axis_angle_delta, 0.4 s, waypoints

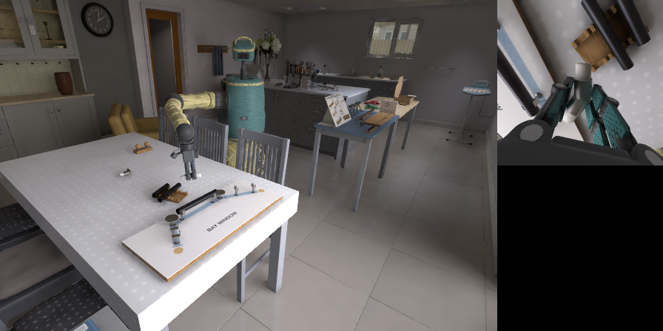R 989 -328 870, -1 6 -100, -98 -17 0, 33. Base. Camera 2261 -152 1483, -91 9 -40, 8 100 2

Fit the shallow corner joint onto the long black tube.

position: 2.6 14.7 -0.6; rotation: 0.08 0.07 0.99 18.6; gripper: 0.0
base: 0.0 0.0 0.0
